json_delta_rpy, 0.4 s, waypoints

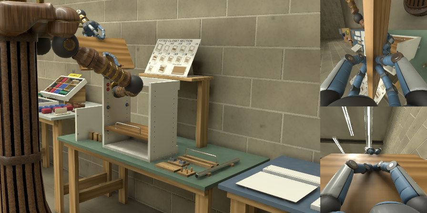R 545 362 652, -9 55 83, 57 71 -40, 18, tips 0 -17 175, 13 -3 174, -8 21 178, -20 8 175. L 535 435 753, 20 -75 -63, -80 25 -55, 29, tips 0 21 176, 27 -8 179, 10 -27 181, -17 4 174. Base. Camera -461 -1981 726, 52 84 -16, 85 -53 2

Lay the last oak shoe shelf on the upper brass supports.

{"right": {"position": {"x": -0.7, "y": 1.1, "z": 4.2}, "rotation": {"roll": 0.3, "pitch": 0.0, "yaw": 0.0}, "grip": 0.02, "thumb": {"thumb_x": 0.0, "thumb_y": 17.1, "thumb_z": -11.1}, "index": {"index_x": -24.3, "index_y": 8.4, "index_z": -16.7}, "middle": {"middle_x": 8.2, "middle_y": -13.7, "middle_z": -6.4}, "ring": {"ring_x": 27.3, "ring_y": -15.9, "ring_z": -17.9}}, "left": {"position": {"x": -0.5, "y": -0.7, "z": -0.4}, "grip": 0.26, "thumb": {"thumb_x": 0.0, "thumb_y": 13.3, "thumb_z": 2.3}, "index": {"index_x": 7.8, "index_y": 6.9, "index_z": -0.6}, "middle": {"middle_x": -9.0, "middle_y": -8.0, "middle_z": -1.4}, "ring": {"ring_x": -16.9, "ring_y": -3.5, "ring_z": 4.0}}, "base": {"forward": 0.1, "left": -0.5, "turn_left": 0.0}}
